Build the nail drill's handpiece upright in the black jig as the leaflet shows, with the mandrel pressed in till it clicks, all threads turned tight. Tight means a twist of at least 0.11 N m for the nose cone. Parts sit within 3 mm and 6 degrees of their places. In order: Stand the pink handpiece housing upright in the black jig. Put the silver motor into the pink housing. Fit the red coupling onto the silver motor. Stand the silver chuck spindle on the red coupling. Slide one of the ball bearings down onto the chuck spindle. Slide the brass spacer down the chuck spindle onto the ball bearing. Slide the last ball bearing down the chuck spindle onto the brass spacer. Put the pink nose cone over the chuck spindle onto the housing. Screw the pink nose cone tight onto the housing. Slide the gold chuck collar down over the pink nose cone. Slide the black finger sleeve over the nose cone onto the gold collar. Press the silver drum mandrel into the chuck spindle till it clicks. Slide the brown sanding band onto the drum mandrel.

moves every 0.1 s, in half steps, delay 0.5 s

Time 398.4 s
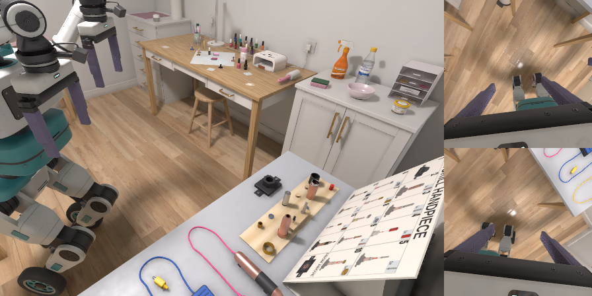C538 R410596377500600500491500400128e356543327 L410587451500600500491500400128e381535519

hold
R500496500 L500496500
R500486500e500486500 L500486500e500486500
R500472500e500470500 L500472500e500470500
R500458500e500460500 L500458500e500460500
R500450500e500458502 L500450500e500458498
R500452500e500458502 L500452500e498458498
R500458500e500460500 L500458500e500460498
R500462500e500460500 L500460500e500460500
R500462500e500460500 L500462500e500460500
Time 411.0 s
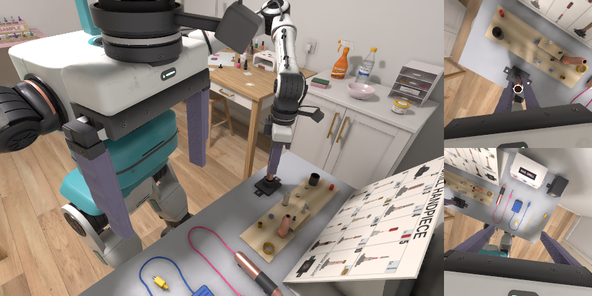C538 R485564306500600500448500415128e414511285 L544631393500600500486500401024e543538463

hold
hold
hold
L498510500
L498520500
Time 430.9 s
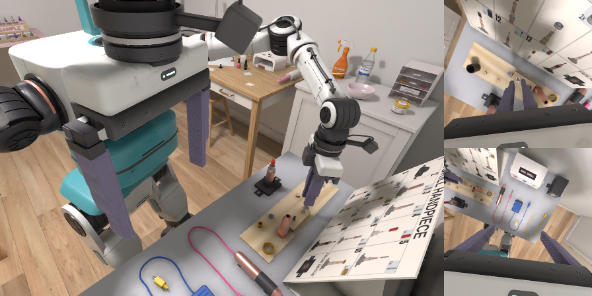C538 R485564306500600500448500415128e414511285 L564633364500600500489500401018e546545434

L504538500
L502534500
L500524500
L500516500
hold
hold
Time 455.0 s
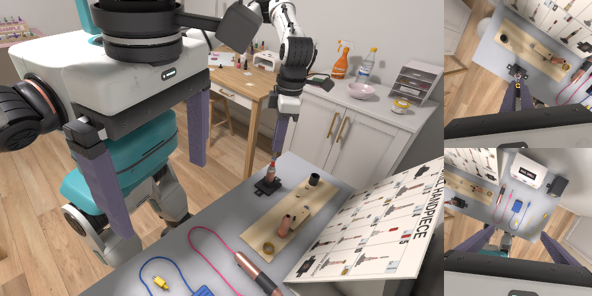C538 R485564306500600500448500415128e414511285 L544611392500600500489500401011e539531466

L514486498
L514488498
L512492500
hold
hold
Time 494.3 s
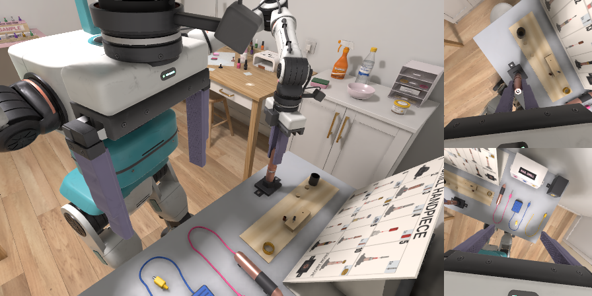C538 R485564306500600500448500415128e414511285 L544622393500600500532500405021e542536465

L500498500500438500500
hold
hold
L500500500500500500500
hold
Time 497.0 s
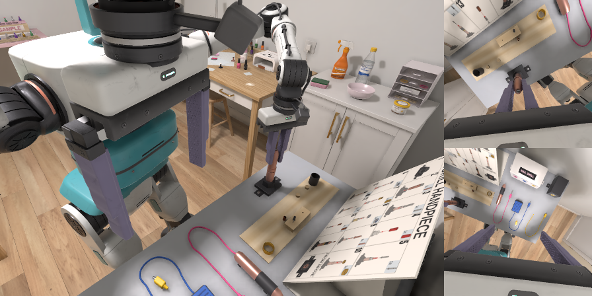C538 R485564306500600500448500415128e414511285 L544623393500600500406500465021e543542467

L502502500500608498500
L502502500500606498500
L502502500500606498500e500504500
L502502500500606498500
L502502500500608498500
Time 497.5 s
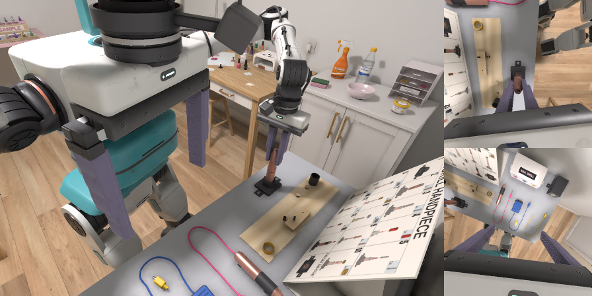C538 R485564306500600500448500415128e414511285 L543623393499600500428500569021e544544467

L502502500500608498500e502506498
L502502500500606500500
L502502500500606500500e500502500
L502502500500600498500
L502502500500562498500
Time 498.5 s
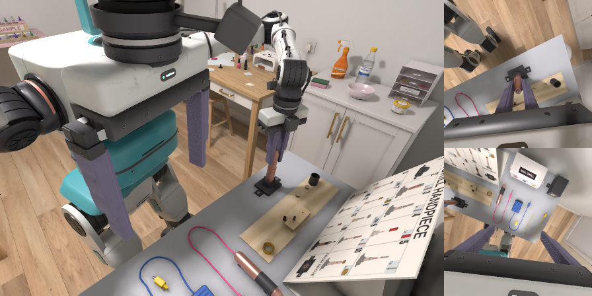C538 R485564306500600500448500415128e414511285 L543623393500600500594500535021e544547467

hold
hold
hold
hold
L498498500500492500500
L498498500500456500500
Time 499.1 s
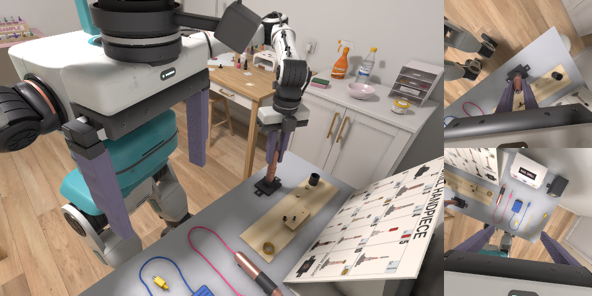C538 R485564306500600500448500415128e414511285 L544623393500600500597500526021e544548468

L500500500500416500500e498490500
L500500500500396500500
L500500498500392500500
L500500498500392500500e500492498
L500500500500394500500
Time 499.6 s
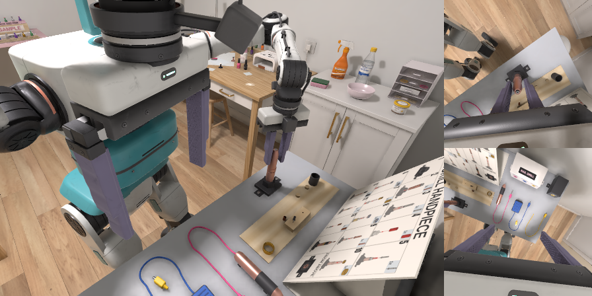C538 R485564306500600500448500415128e414511285 L544623393500600500594500533033e544548468

L500500500500394500500
L500500500500392500500e498492500
L500500500500392500500
L500500500500394498500
L500500500500394500500e498490498
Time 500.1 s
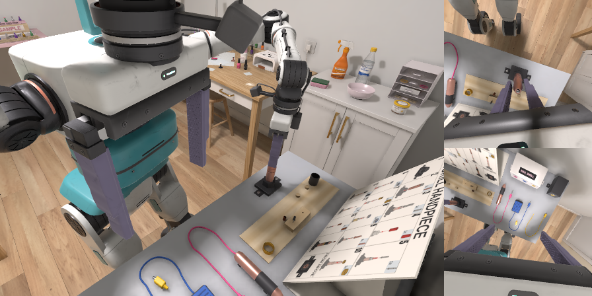C538 R485564306500600500448500415128e414511285 L544623393500600500535500594033e544546467

L500500500500394500500
L500500500500392500500
L500500500500392500500e498490498
L500500500500394500500
L500500500500394500500e498490498
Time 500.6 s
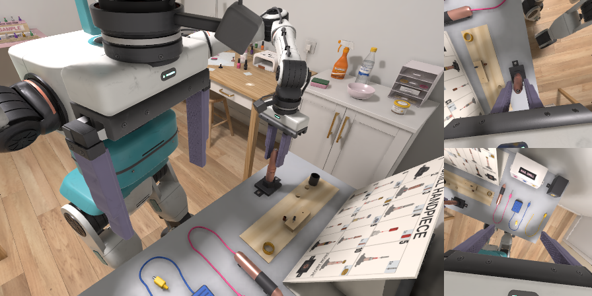C538 R485564306500600500448500415128e414511285 L544623393500600500439500579033e544545467

L500500500500392500500
L500500500498392500500e496488498
L500500500498394500500
L500500500500394500500
L500500500500394500500e498490496
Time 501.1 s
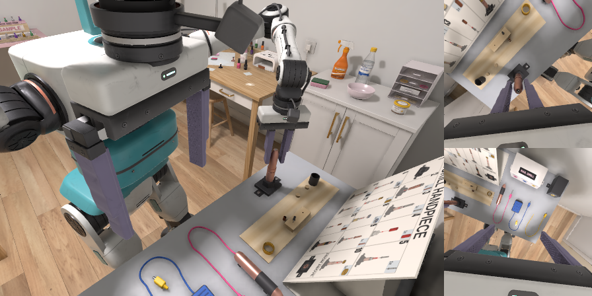C538 R485564306500600500448500415128e414511285 L544623393500600500402500479033e543542466

L500500500500392500500
L500500500500392500500e496486498
L500500500498394500500
L500498500498394500500e494484498
L500500502500392500500
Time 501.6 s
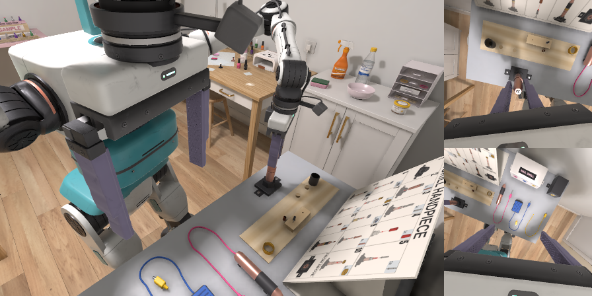C538 R485564306500600500448500415128e414511285 L544624393500600500467500406033e543539466

L500500500500394500500
L500500500500402500500
L500500500498438500500e496490498
L500500500498478500500
hold
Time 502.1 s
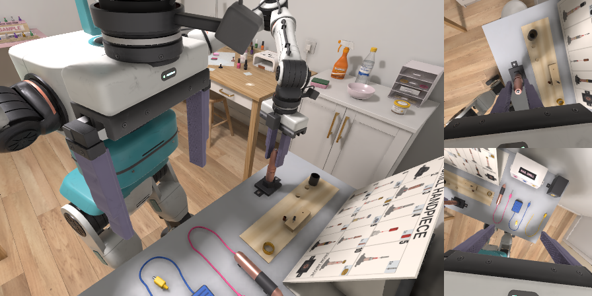C538 R485564306500600500448500415128e414511285 L544623393500600500555500416033e542536465

L500500500500500500466
hold
hold
hold
hold
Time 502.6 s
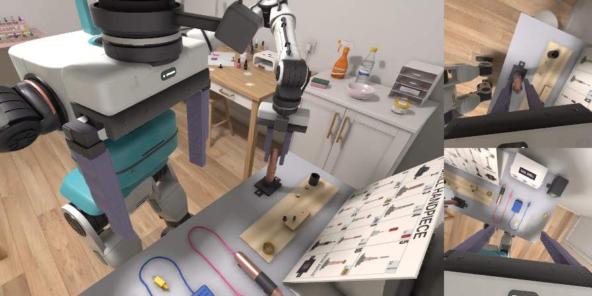C538 R485564306500600500448500415128e414511285 L544623393500600500595500470033e541533465

hold
L500500500500508500500
L500500500500546500500
L500500500500588500500
L500500500500606500500e504510500
L500500500500608500500
L500500500502608500500
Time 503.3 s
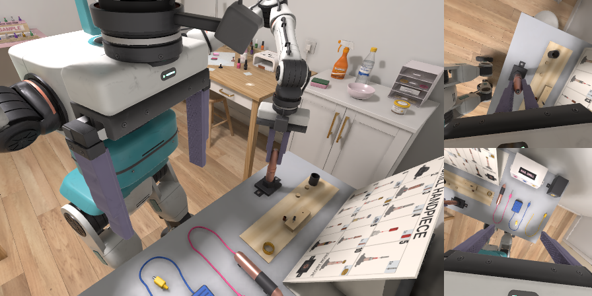C538 R485564306500600500448500415128e414511285 L544623393500600500595500470022e541533465

L500500500502608500500
L500500500500608500500e502508502
L500500500500608500500
L500500500500608500500
L500500500502608500500e502506500
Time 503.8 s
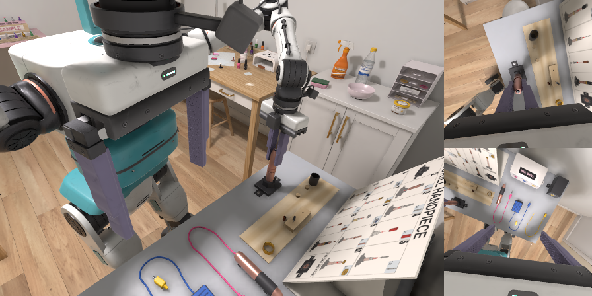C538 R485564306500600500448500415128e414511285 L544623393500600500549500413021e542536466

L500500500500610498500
L500500502500610498500
L502500502500608500500e502508500
L502500500502608500500
L500500500502608498500
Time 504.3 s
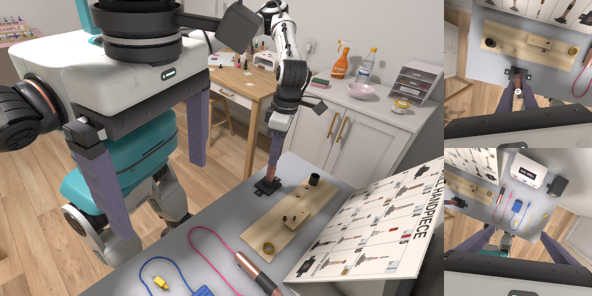C538 R485564306500600500448500415128e414511285 L544623393500600500450500413021e543540466

L500500500500608498500e502508500
L502500502500608498500
L502500502500610498500e500504500
L502500500500610498500
L502500500500608498500
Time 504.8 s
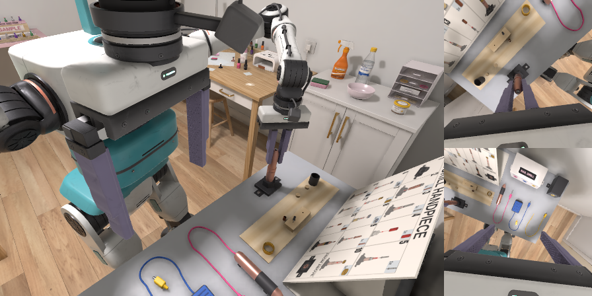C538 R485564306500600500448500415128e414511285 L544623393499600500400499499021e543542467

L502500500500608498500e502506500
L502500500500608498500
L502500500500608498500
L502500500500608498500e500504500
L502500500500610498500
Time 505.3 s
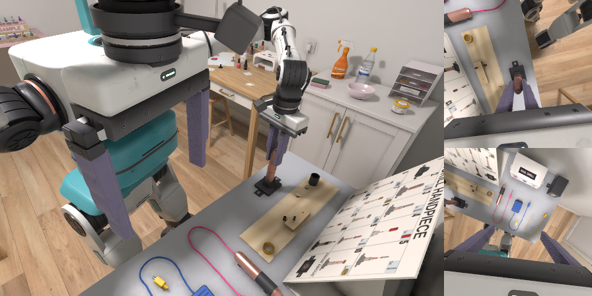C538 R485564306500600500448500415128e414511285 L543624393499600500448500586021e544545467

L502500500500610498500
L502500500500608498500e500502502
L502500500500600498500
L502500500500562498500
L502500500500522500500
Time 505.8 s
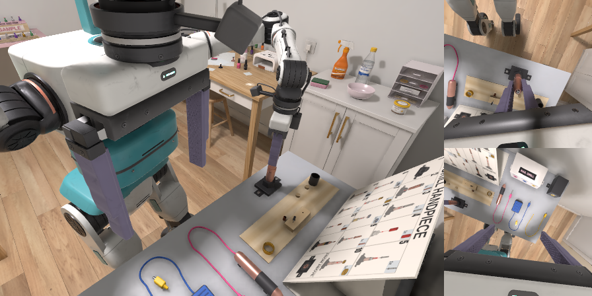C538 R485564306500600500448500415128e414511285 L543624393499600500537500593021e544547467

hold
hold
L500500500500500498512
hold
hold
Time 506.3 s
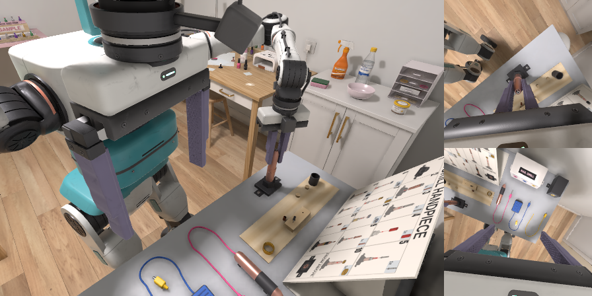C538 R485564306500600500448500415128e414511285 L544624393500600500598500520021e544548468

hold
hold
hold
L500500500500492500500
L500500500500454500500
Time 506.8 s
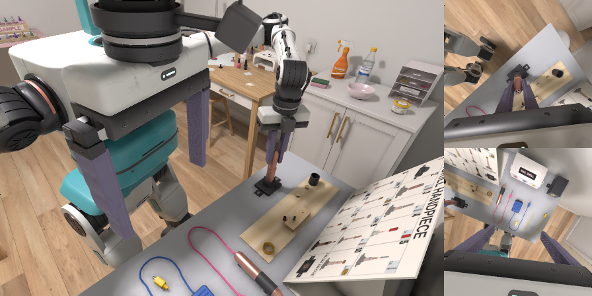C538 R485564306500600500448500415128e414511285 L544624393500600500598500518023e544548468

L500500500500414500500e498488498
L500500500500396500500
L500500498500392500500
L500500500500390500500
L500500500500390500500e498488500
L500500500498392500500
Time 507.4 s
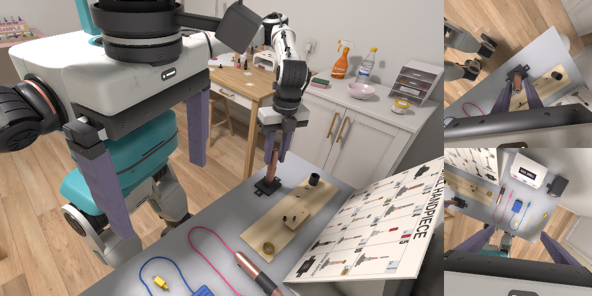C538 R485564306500600500448500415128e414511285 L544624393500600500595500533033e544548468

L500500500500392500500
L500500500500392500500e498490498
L500500500500392500500
L500500500500392500500
L500500500500392500500e498490498
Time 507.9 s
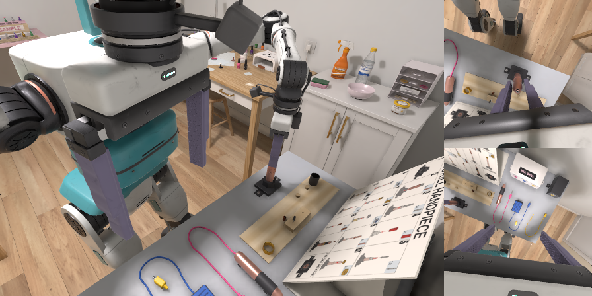C538 R485564306500600500448500415128e414511285 L544624393500600500522500598033e544546467

L500500500500392500500
L500500500500392500500
L500500500500392500500e498490498
L500500500500392500500
L500500500500392500500
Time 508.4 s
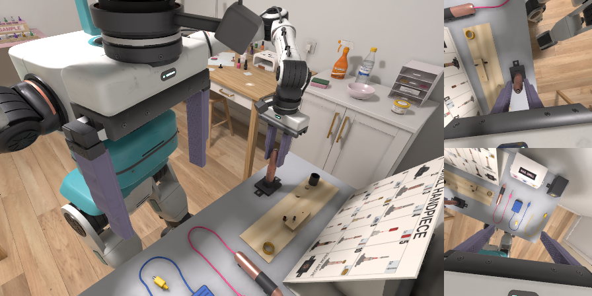C538 R485564306500600500448500415128e414511285 L544624393500600500427500569033e544544467

L500500500500390500500e498490498
L500500500500390500500
L500500500498392500500e496488498
L500500500498392500500
L500500500500392500500
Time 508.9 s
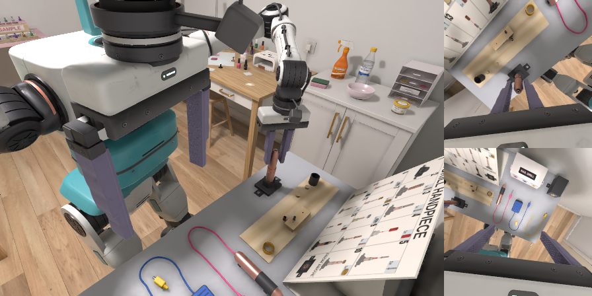C538 R485564306500600500448500415128e414511285 L544624393500600500401500483033e543542466

L500500500500392500500e498488496
L500500500500392500500
L500500500498392500500e496486498
L500500500498392500500
L498500500500392500500
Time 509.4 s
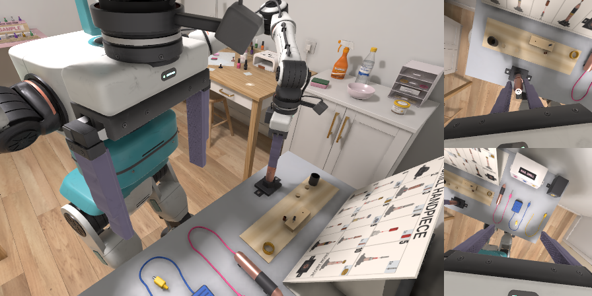C538 R485564306500600500448500415128e414511285 L544624393500600500474500403033e542539466

L498500500500398500500e496488496
L500500500500436500500
hold
hold
L500500500500500500466
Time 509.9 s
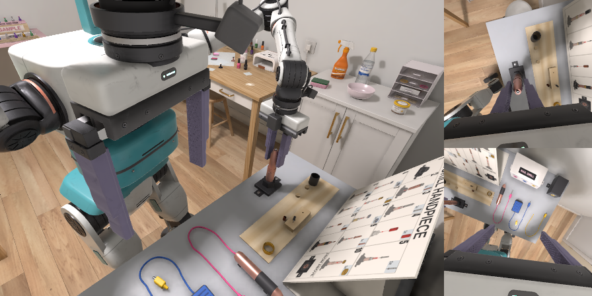C538 R485564306500600500448500415128e414511285 L544624393500600500562500421033e542536465

hold
hold
hold
hold
hold
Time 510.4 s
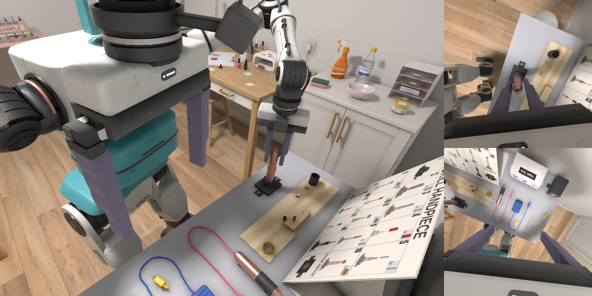C538 R485564306500600500448500415128e414511285 L544624393500600500595500469033e541534464

L500500500498508500500
L500500500500546500500
L502500500500588500500e502506502
L502500500500606500500
L500500500500608500500
L500500500500608500500e504514502
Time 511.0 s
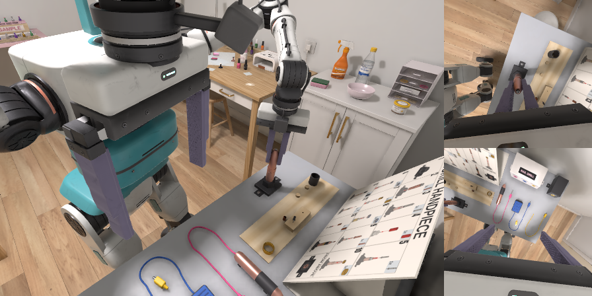C538 R485564306500600500448500415128e414511285 L544624393500600500595500470022e541534464

L500500500500608500500
L500500500500608500500e502508502
L500500500502608500500
L500500500502608500500
L500500500500610500500e502508502
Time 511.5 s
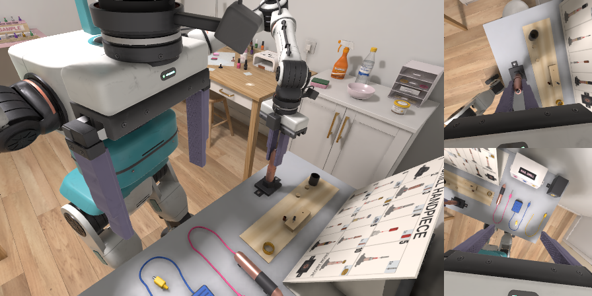C538 R485564306500600500448500415128e414511285 L544624393500600500548500412022e542537465

L500500502500610500500
L500500502500608498500
L500500500502608498500e502508500
L502500500502608500500
L502500500502608500500e502504498
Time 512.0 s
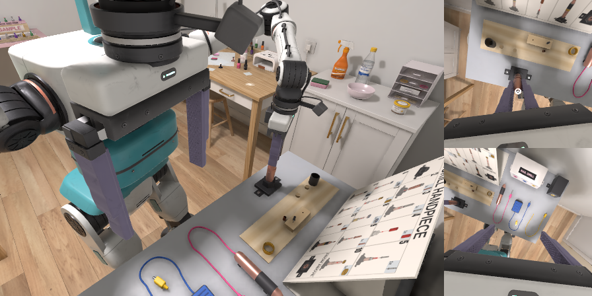C538 R485564306500600500448500415128e414511285 L544624393500600500450500414022e543540466

L502500502500608498500
L500500502500610498500
L502500502502610498500e502504498
L502500500502608498500
L502500500500608498500
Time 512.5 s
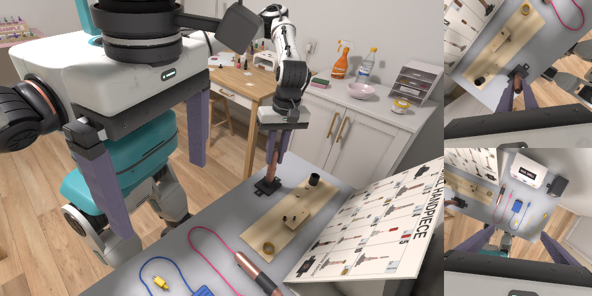C538 R485564306500600500448500415128e414511285 L544624393499600500400499499022e543543467

L502500502500608498500e500504502
L502500502500608498500
L502500500500608498500
L502500500500610498500e500502500
L502500500500610498500
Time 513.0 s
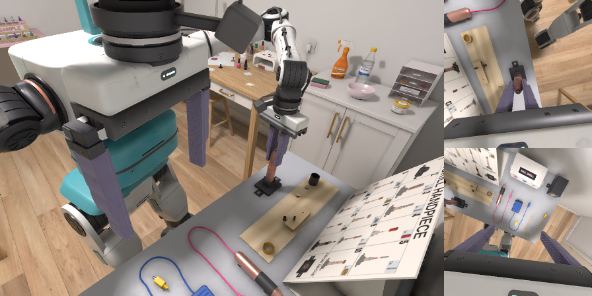C538 R485564306500600500448500415128e414511285 L543624393499600500448500586022e544545467

L502500500500608498500
L502500500500608498500
L502500500500600498500e500500500
L502500500500562498500
L502500500500522498500
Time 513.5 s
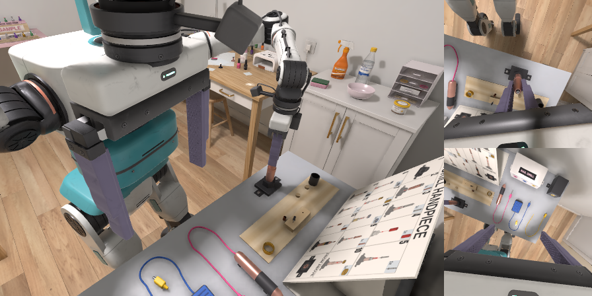C538 R485564306500600500448500415128e414511285 L543624393499600500547501588022e544547467

hold
hold
L502500500500500498512
hold
hold
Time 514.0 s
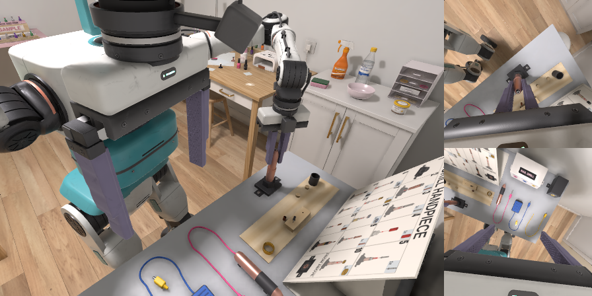C538 R485564306500600500448500415128e414511285 L544624393500600500598500519022e544548468

hold
L498500500500492500500
L498500500500454500500
L500500500500412500500
L500500500500394500500e500494498
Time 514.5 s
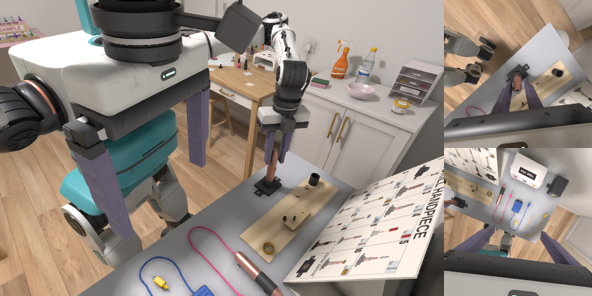C538 R485564306500600500448500415128e414511285 L544624393500600500599500517032e544548468

L500500498500392500500
L500500498500392500500e498488500
L500500500498392500500
L500500500500392500500
L500500500500392500500e500494498
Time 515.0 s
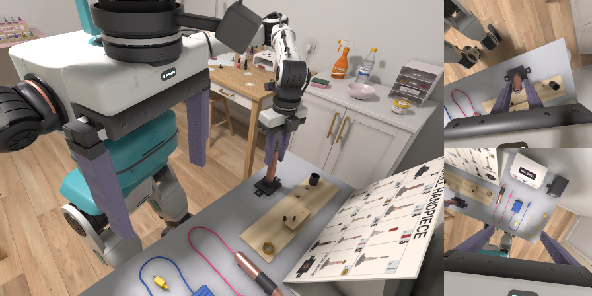C538 R485564306500600500448500415128e414511285 L544624393500600500581500558034e544548468

L500500500500392500500
L500500500500392500500e498488500
L500500500500390500500
L500500500500390500500
L500500500500392500500e498490500
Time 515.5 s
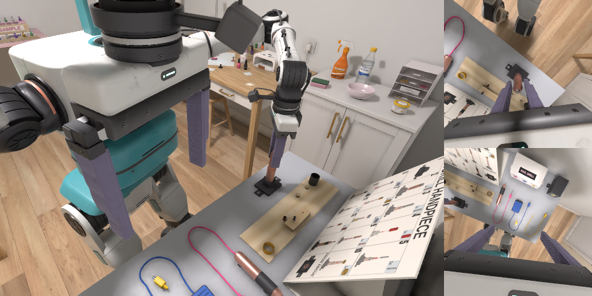C538 R485564306500600500448500415128e414511285 L544624393500600500492500600034e544546467

L500500500500392500500
L500500500500392500500
L500500500500392500500e498490498
L500500500498392500500
L500500500500392500500e496486498
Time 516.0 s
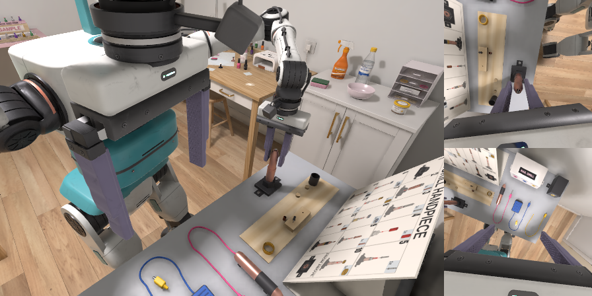C538 R485564306500600500448500415128e414511285 L544624393500600500410500543034e544544467

L500500500500392500500
L500498500500392500500
L498500500500392500500e498490500
L500500500500390500500
L500500500498390500500e496486498
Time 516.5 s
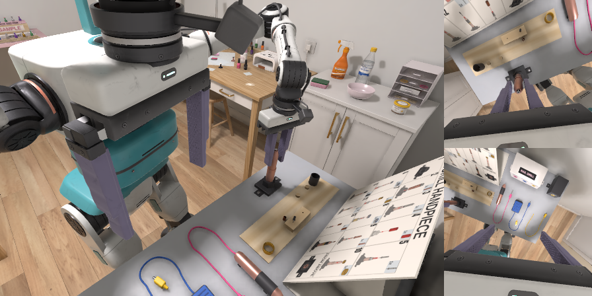C538 R485564306500600500448500415128e414511285 L544624393500600500416500445034e543542466

L500500500498392500500
L500500500500392500500
L500502500500392500500e496488496
L500500500500392500500
L500498500498400500500
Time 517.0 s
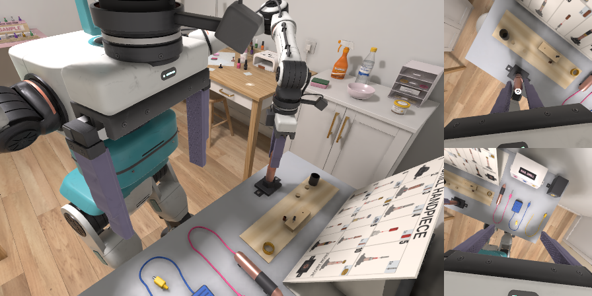C538 R485564306500600500448500415128e414511285 L544624393500600500505500400034e543539465

L500500500498438500500e496488500
L500500500500478500500
L500500500
L500500500500500500466
hold
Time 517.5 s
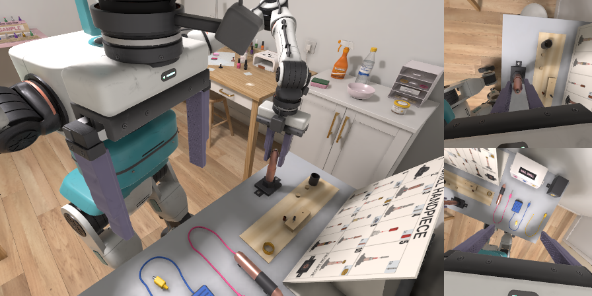C538 R485564306500600500448500415128e414511285 L544624393500600500588500452034e542535465

hold
hold
hold
hold
L500500500500508500500
L500500500500546500500
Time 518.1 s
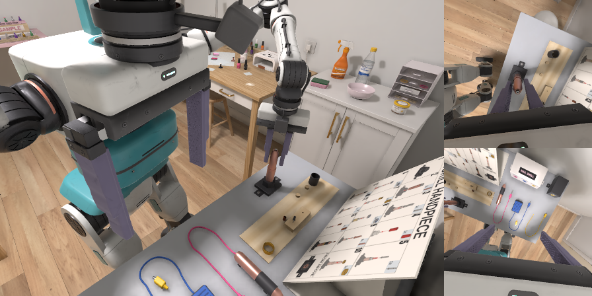C538 R485564306500600500448500415128e414511285 L544624393500600500595500469034e541534464

L500500500500584500500
L500500500500602500500
L502500500500606500500e504512502
L502500500500606500500
L500500500500606500500
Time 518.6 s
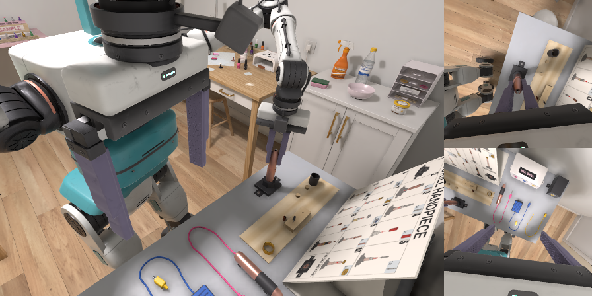C538 R485564306500600500448500415128e414511285 L544624393500600500593500463021e541534464

L500500500500606498500e502508500
L500500500500606498500
L502500500502606500500
L502500500502606500500e502506500
L500500500500606498500
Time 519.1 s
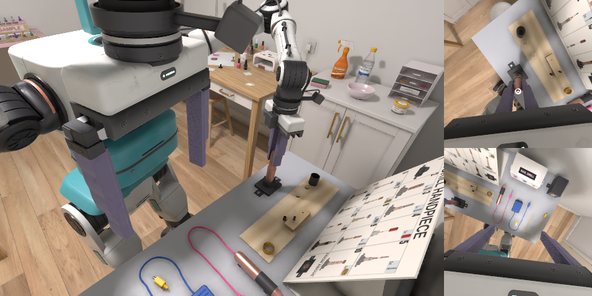C538 R485564306500600500448500415128e414511285 L544624393499600500521500402021e542538466

L500500502500608498500
L498502502502610500500e502506500
L502502500500600500500
L502502500500564500500
hold
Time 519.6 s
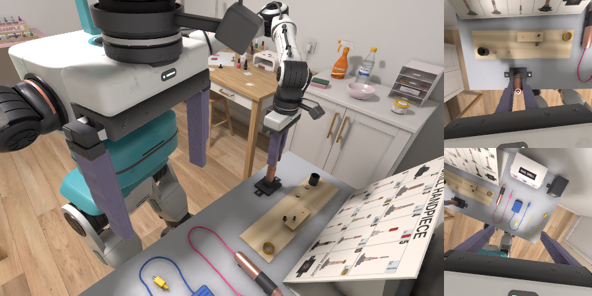C538 R485564306500600500448500415128e414511285 L544624393500600500430500429022e543541466

L502500502500506498500
hold
hold
L502500500502492500500
L502500500502484500512
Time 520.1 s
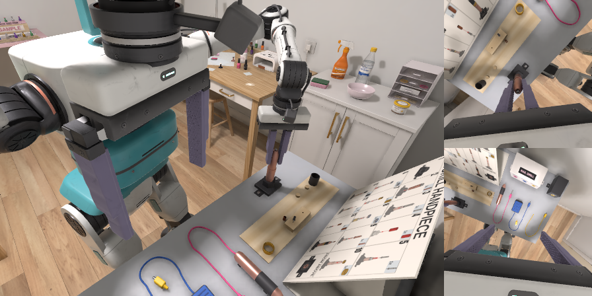C538 R485564306500600500448500415128e414511285 L544624393499600500400499498022e543543467

L500500502500486498500
hold
hold
hold
hold
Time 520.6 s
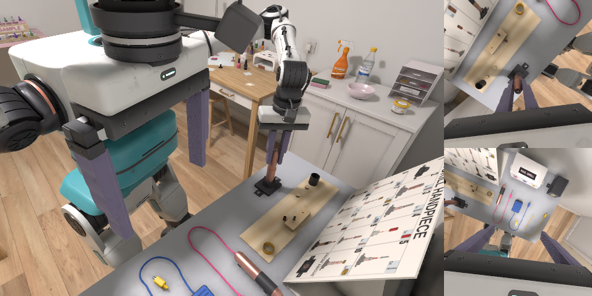C538 R485564306500600500448500415128e414511285 L544624393499600500400499498021e544543467

L500500500500494500500
L500500500500466500500e498490496
L500500500500434500500
L500500498500420500500
L500498498500424500506
